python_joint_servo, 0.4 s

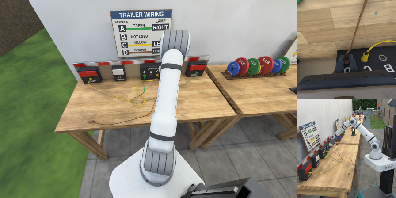R joints 47 40 93 20 21 -32, 550 -482 60, 40 -25 -88, 52 85 -1, 13. Torso joints 477. Base. Head -37 49. Camera -13 103 656, 53 -39 -75, -60 -80 0
arm.servo_j([0.816, 0.698, 1.619, 0.347, 0.361, -0.565])
arm.gripper.move(0.013)
torso.move(0.477)
base.move(0.000, 0.000, 0.000)
head.move(-0.638, 0.850)

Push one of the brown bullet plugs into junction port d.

arm.servo_j([0.816, 0.697, 1.618, 0.351, 0.363, -0.569])
arm.gripper.move(0.032)
